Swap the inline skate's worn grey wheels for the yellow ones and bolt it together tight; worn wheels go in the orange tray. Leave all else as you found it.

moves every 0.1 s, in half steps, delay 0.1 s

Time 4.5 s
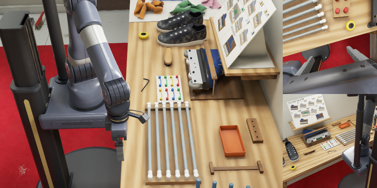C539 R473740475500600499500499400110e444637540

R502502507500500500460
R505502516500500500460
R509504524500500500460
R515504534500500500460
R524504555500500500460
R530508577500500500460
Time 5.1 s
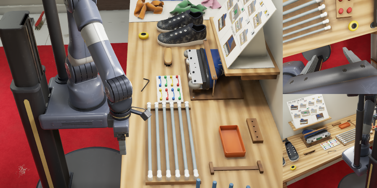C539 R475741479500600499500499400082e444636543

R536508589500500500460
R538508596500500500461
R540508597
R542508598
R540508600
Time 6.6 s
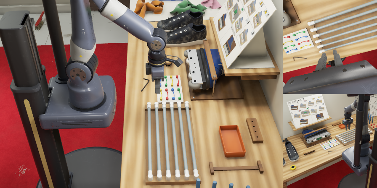C539 R508746558500600499500499400025e445632566

R543508599
R543508597502500501500
R543510599
R543510599
R543508599
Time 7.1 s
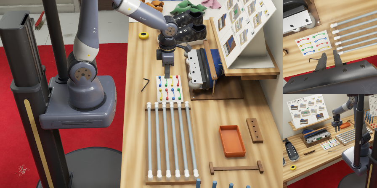C539 R519748585500600499500499400025e457635573

R543508599
R543510599
R542510598
R542508598
R543508599
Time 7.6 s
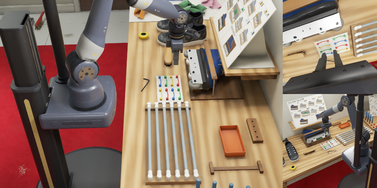C539 R530750612500600499500499400025e469641585

R541510595
R538508590
R534508582
R525506561
R515504536
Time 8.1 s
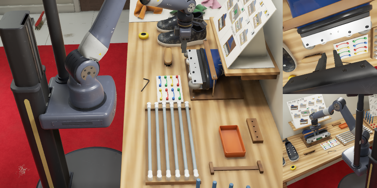C539 R541752638499600499500499400025e480652599

R508500519
R503502512
R503502510
R504502508
hold
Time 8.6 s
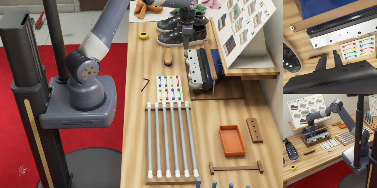C539 R544753645500600500500500400025e483655603

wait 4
R498500499
hold
R497500498
hold
hold
hold
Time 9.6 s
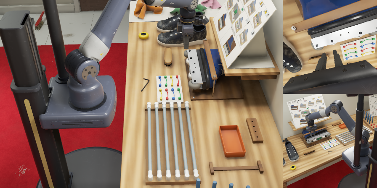C539 R544753646500600500500500400025e483656603

R502506507500536500500
R506512515500574500500
R510516520500590500500
R509516522498594499500
R511516523498598499500
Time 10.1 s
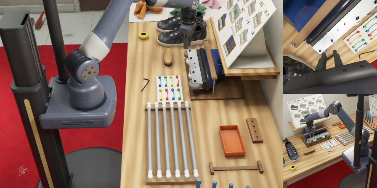C539 R546755649499600500448500414025e484658605

R511516523501598498500
R509516522501598498500
R509516522500598500500
R509518522500596500500
R508518519498588499500
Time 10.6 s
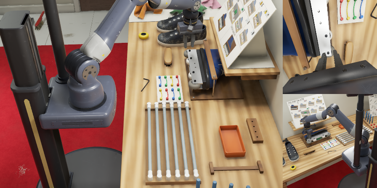C539 R549759656500600500401500490025e488664610

R504520511498554499500
R500524503
R498516499501502498500
hold
hold
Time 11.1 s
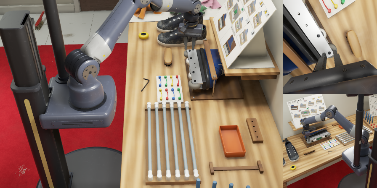C539 R550764658500600500403500523025e490668613

R498500499
R498502499
R498504499
R498506499
R498506499
R498506499
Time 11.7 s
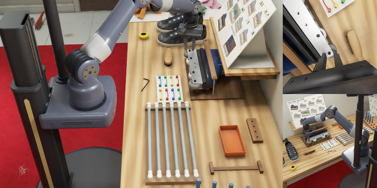C539 R550765658500600500403500522025e490668613

R498506499
R498506499
R498506499
hold
R498504499
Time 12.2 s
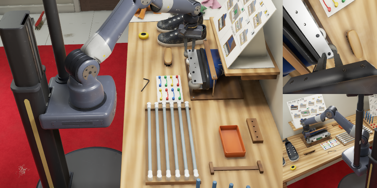C539 R550766658500600500403500522025e490669613

R500506497
R500506497
R498500499
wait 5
R499500494
R502500494502502501476
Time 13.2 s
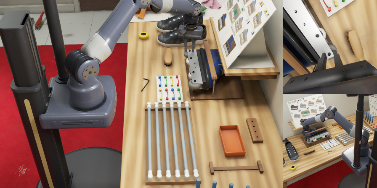C539 R550767658500600500403500522025e491670613

hold
hold
hold
hold
hold
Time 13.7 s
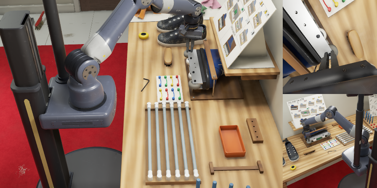C539 R551767658500600500403499523009e491670613

R498500499500490500500
R498500499500450500500
R498498499501406498500
R498498499503386500500
R497500498502382501500
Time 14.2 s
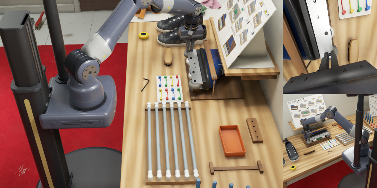C539 R551767658500600500403500475009e491670613

R497500498502382501500
R497498498501382498500
R497498498501382498500
R495498496502390501510
R495500496500432503504
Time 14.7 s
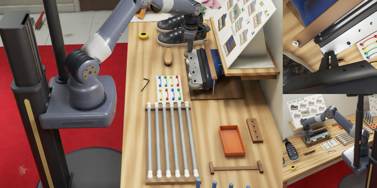C539 R551767658500600501479501402009e491669613

R494500495
R483500490
R472500487500500500500
R477498498
R493500510
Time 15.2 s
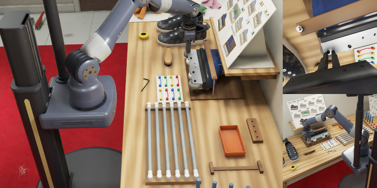C539 R548767658500600501500501400013e489667612

R523502512
R543502502
R536502492
R509502482
R474500481
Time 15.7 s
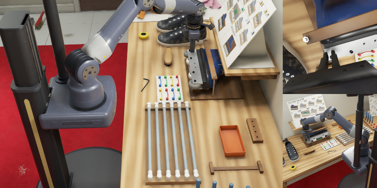C539 R554767658499600500499500400013e493672613

R453500490
R460500500
R486500512
R520502513
R543502502
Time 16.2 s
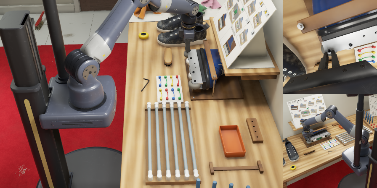C539 R548767659500600500499500400014e489668613

R536500492500500500500
R509500482
R476500482
R453500490
R457500501
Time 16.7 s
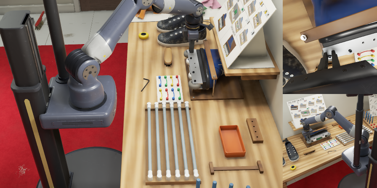C539 R551767658500600501499501400014e492670612

R487500510
R520502513
R540502503
R534502491
R510502480
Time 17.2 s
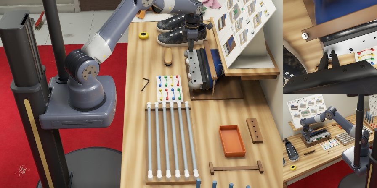C539 R553767658499600500499500400013e492671614

R476500482
R452498491
R456500502
R486500512
R522500511
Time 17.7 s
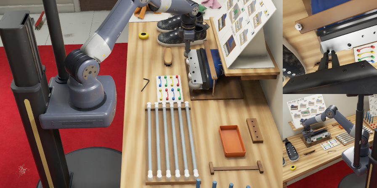C539 R548767658500600501499501400013e489667613

R542502501
R536502492
R509502482
R476500482
R453500490
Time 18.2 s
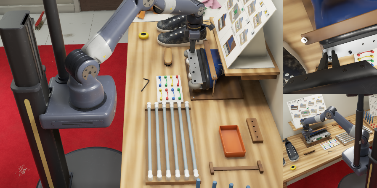C539 R554767657500600501499501400014e493671613

R459500502
R486500512
R520500513
R542502501
R533502489
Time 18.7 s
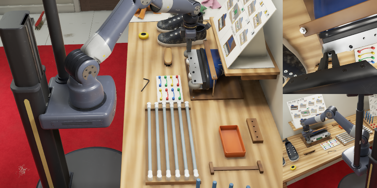C539 R551766659499600500499500400013e490669613

R509502482
R486500489
R474500501
R479500502
R493500500500500500487
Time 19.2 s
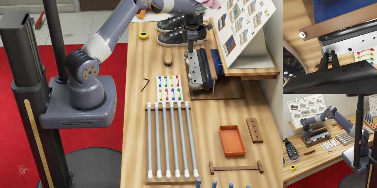C539 R551767658500600500499500400013e491670613

hold
hold
hold
R498500496500492500500
R498500496500450500500
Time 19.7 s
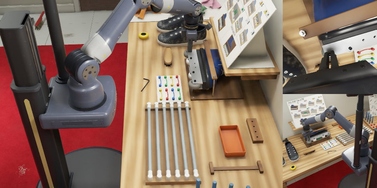C539 R551767658500600501500501400009e491669613

R498500496500406500500
R498500496501386498500
R500498497501380498500
R500498497500380500500
R498498496500390500500
